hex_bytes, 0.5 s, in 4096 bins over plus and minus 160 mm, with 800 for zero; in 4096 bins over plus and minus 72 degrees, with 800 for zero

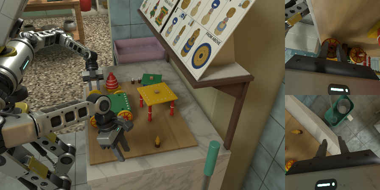R -69 629 549, 33 94 -10, -32 0 -95, 36. L -260 721 1046, 15 71 -69, 98 0 21, 27. Base. Camera 775, 0 58 82, 100 1 0

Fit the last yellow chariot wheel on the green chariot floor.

800800800800800800ACA7967FD873800800800DC1800800800
